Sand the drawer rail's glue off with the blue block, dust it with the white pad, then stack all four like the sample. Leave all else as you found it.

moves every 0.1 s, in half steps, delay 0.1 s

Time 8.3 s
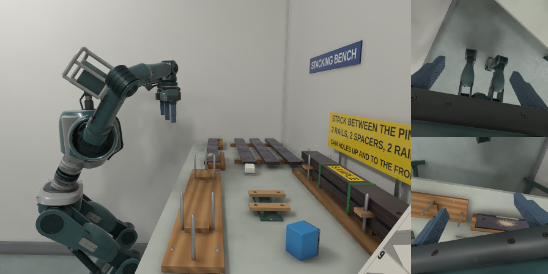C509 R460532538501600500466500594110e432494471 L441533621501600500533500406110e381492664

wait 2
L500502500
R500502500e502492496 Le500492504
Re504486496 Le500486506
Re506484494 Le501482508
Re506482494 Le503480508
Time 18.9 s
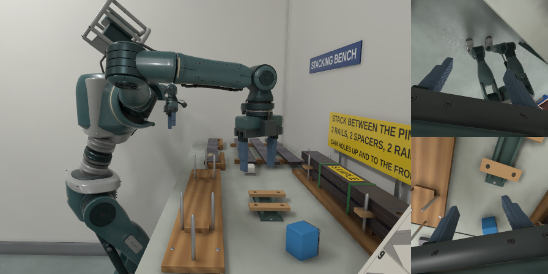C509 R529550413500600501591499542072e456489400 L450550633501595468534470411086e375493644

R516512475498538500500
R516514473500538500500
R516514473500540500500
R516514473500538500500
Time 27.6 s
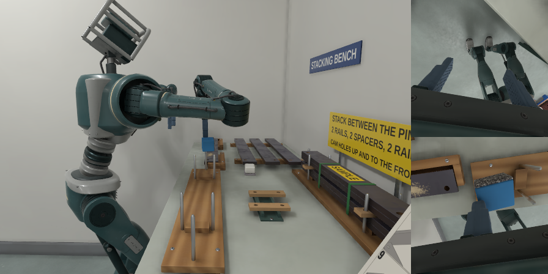C509 R499548525503600498504498400000e520517459 L450550633501595468534470411086e375493644

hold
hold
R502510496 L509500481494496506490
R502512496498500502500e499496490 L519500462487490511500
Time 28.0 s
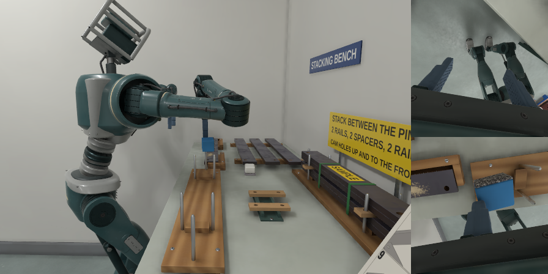C509 R499548525503600498504498400000e520517459 L450550633501595468534470411086e375493644

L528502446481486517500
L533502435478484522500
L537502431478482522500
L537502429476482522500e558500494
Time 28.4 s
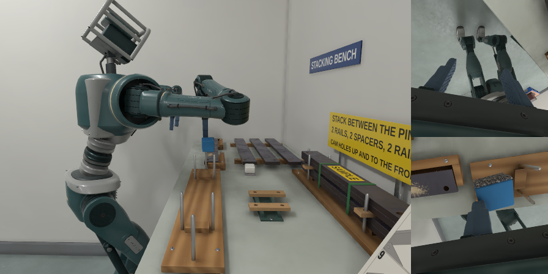C509 R499548525503600498504497400000e520516459 L455551622493590456545464419076e384493644

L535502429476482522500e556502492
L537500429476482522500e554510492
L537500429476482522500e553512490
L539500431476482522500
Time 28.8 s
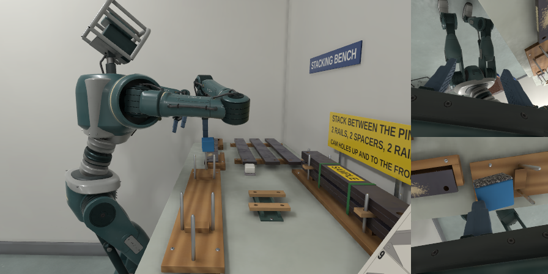C509 R499548525503600498504497400000e520516459 L462551607486579440562459433076e396494642

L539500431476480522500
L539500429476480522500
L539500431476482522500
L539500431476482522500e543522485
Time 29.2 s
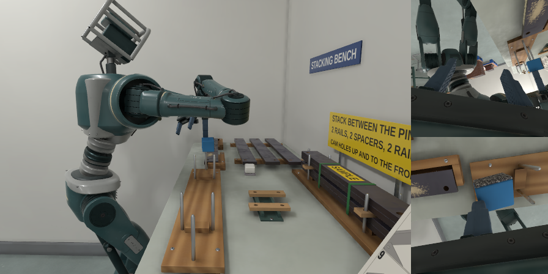C509 R499548525503600498504497400000e520516459 L470551592484564425577460450076e407498640

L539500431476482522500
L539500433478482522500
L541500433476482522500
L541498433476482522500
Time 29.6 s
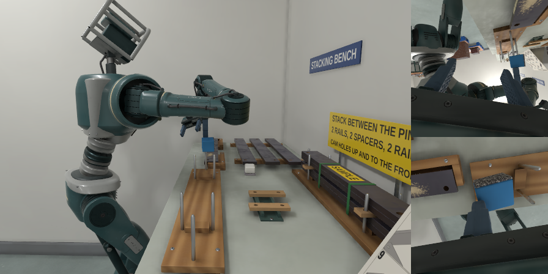C509 R499548525503600498504497400000e520516459 L479551577485547413588467467076e416504636

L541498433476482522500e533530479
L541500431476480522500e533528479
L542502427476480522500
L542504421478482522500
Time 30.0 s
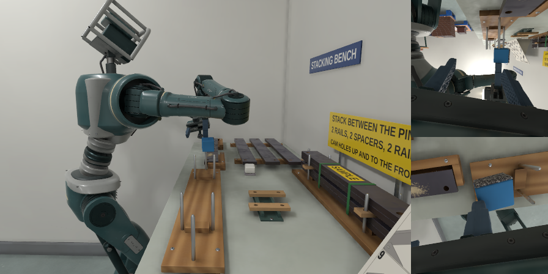C509 R499548525503600498504497400000e520516459 L487550562491528404596478484076e423511632

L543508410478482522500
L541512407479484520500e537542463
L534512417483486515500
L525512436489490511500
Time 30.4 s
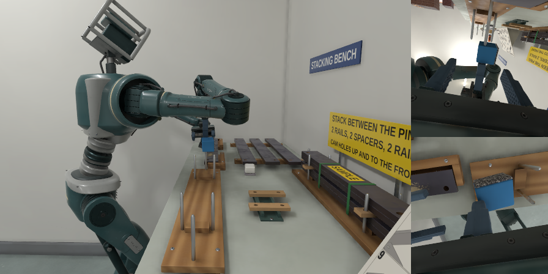C509 R499548525503600498504497400000e520516459 L496552544500511401600492499076e431520625

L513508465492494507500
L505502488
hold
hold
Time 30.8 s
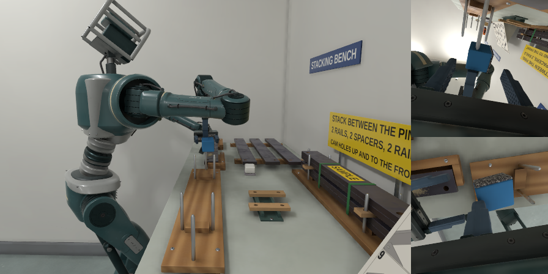C509 R499548525503600498504497400000e520516459 L499553535504505400600498504076e434525622

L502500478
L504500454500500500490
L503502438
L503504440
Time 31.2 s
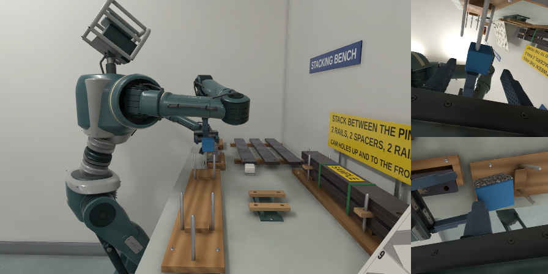C509 R499548525503600498504497400000e520516459 L499553530504505400600498504076e435525620

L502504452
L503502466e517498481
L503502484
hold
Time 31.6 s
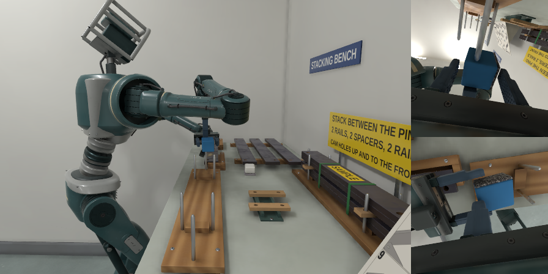C509 R499548525503600498504497400000e520516459 L500553520504504400600498504066e439527615

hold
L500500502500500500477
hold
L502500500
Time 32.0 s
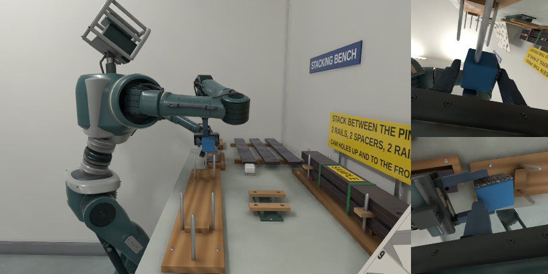C509 R499548525503600498504497400000e520516459 L500553519504505400600498504057e439526615

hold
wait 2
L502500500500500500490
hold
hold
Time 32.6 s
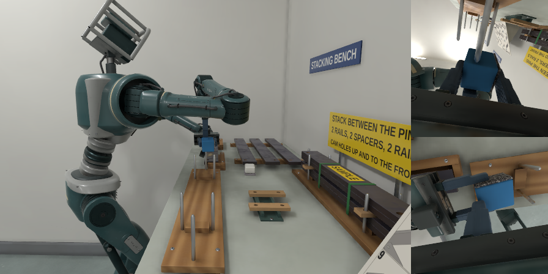C509 R499548525503600498504497400000e520516459 L500553519504505400600498504049e439526615

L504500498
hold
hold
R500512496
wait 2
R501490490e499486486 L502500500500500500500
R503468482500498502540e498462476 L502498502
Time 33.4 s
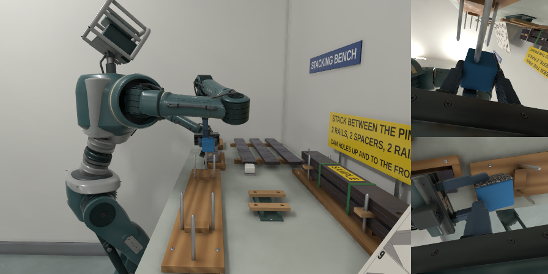C509 R499548525503600497504497400000e520516459 L500553519504505400600498504049e439526615

R515462463500500502540e488454451 L499484514502500500500e500500504
R528472448500500500540e478460427 L496472530504500500500e490468521
R534488443500500500540e472470424 L489476561512500499500
R530496452500500502540 L481486586518502501500
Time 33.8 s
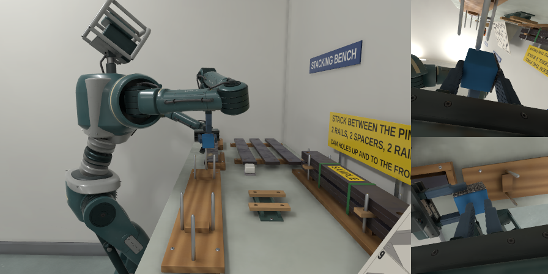C509 R503541516502600498505497400022e518507449 L500550524504507400600497504049e438524617

R518500473500500500540 L477496590526502500500
R505500490500500500537 L478504578534502501500
L482510552538502501500
R500500500 L486514529538502501500
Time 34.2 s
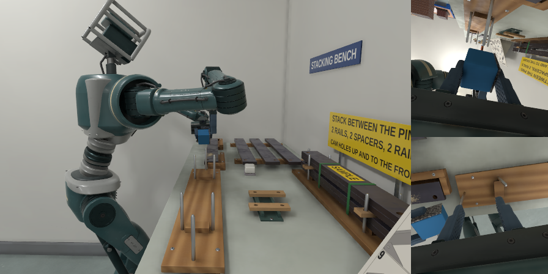C509 R506541511502600498505498400058e514506441 L495549541504528404600497503049e431510626

L489516519538502501500
L491516517538502499500e504424480
L491514519538502499500e504424476
L489514519540502501500
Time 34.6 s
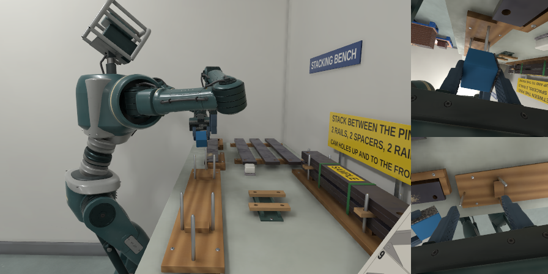C509 R506541511502600497505497400072e514506441 L493553545503554416600496501049e430495625

L489514519540502501500
L487514519538502501500
L490512521538502501500
L490512521540502501500
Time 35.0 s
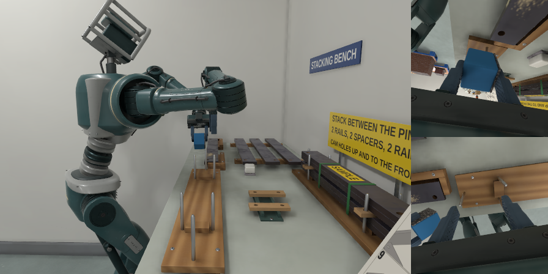C509 R506541511502600497505497400072e514506441 L490556550501576435600497499049e431480618

L490512521540502499500
L490512521538502499500
L490510523538502501500
L488510523538502501500e503460440
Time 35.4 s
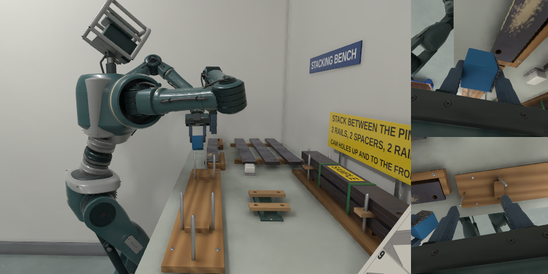C509 R506541511502600497505497400072e514506441 L488558554501591459600498497049e432468607

L490508521538502501500e503464438
L490512521538502501500e506472441
L491532519532502500500e517496459
L493556515524500500500e526520478
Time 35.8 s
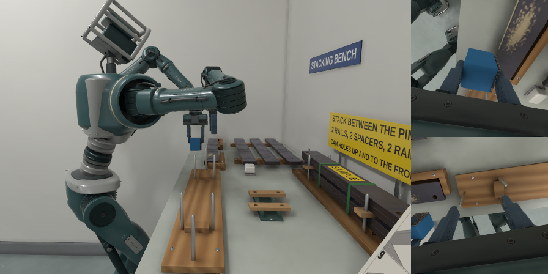C509 R506541511502600498505497400072e514506441 L486561559500599486600499495049e433460594

L495566508514500501500e532538500
L498562502e529546516
L500548500e521538518
L500532500e513526511
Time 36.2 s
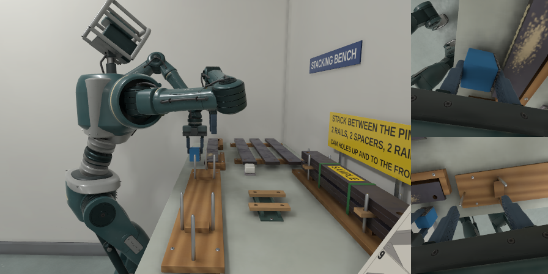C509 R506541511502600497505497400072e514506441 L485574560499600495600500495049e439467593

L500516500e506512506
hold
hold
hold
hold
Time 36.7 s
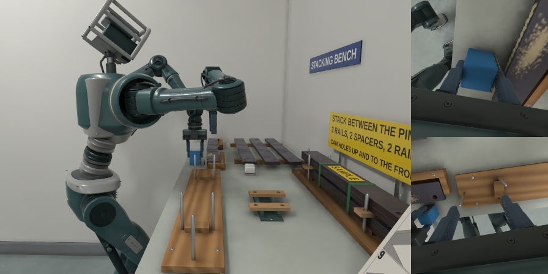C509 R506541511502600497505497400072e514506441 L485577560500600495600500495049e441471594

hold
L498498500
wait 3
L500500500500500500511
hold
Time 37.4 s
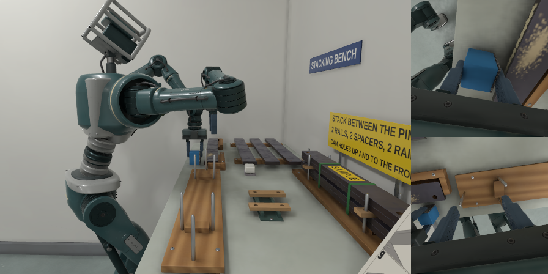C509 R506541511502600497505497400072e514506441 L485577560500600495600500495049e441470594

hold
hold
L500488500500500500526e493498511
L500462500e482492525
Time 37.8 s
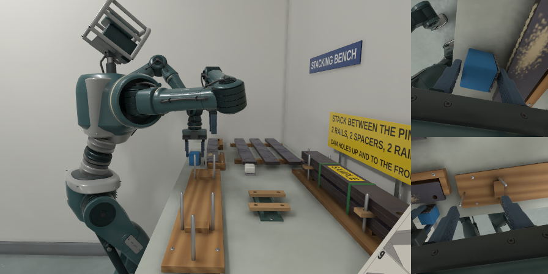C509 R506541511502600497505497400072e514506441 L485577560500600495600500495060e441470594

L495438510498504498500
L486422529496512498500
L476432550492520497500
L467458569488528495500
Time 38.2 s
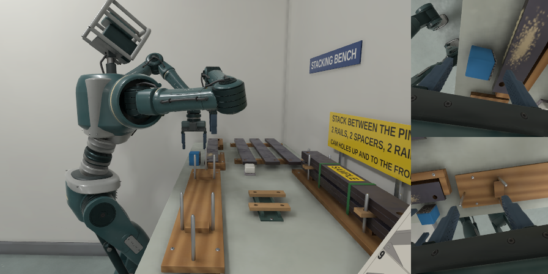C509 R506541511502600498505497400072e514506441 L484565563501600494600499491086e434466601

R495506512 L462480579487532493500
R489516533500502500500 L460488581487534493500
R478528556 L460488581487534493500e419542591
R470538575500504500500 L460490581488534495500
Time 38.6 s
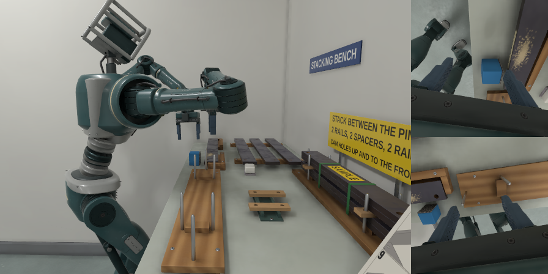C509 R505543514502600498504498400072e515506444 L476559579503599484595492470086e418468621

R464544585500506502500 L460490583486534495500
R463544589502506502500 L460488581485534493500
R463544589502504502500 L460486581487534493500
R463544587502504500500 L460486579487534493500e432532529
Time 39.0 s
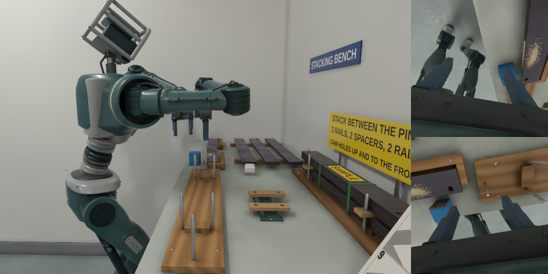C509 R498551532501600498500498400072e521509463 L468556597503596473584483448086e400478636

R465544587502504500500 L460486581487534493500
R463544587502506500500 L460486583487534493500
R466540581 L460488583487534493500e453546520
R473532566502504502500 L460488581487534493500
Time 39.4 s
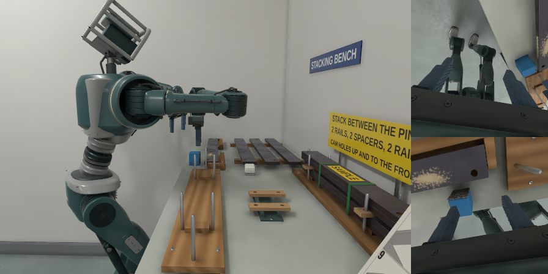C509 R490561550500600499497499400072e521514484 L459553614500593464568473431086e386486642

R483520543 L462488573490530495500
R493510517 L470490558492524497500
L481494538494516496500
L491498517498508498500
